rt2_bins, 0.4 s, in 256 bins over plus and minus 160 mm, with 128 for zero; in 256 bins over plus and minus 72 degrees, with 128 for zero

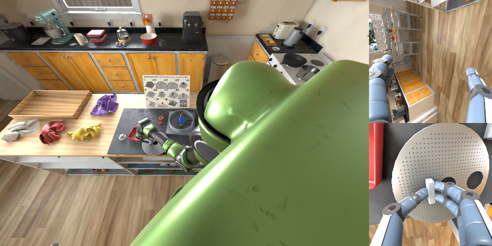R 540 -233 47, -17 -14 -98, -74 -63 22, 6, tips 0 -11 144, 12 13 146, -12 12 146. L 408 408 266, 71 41 -57, -49 -28 -82, 126, tips 0 75 145, 12 -74 147, -12 -74 147. Base. Head -54 56. Camera 76 -57 922, 33 -45 -83, -81 -59 0

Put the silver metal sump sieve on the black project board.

0 128 128 124 128 128 128 255 128 128 128 128 128 128 128 128 128 128 128 128 128 128 128 0 128 128 128 128 128 128 128 128 128 128 128 128 128 128
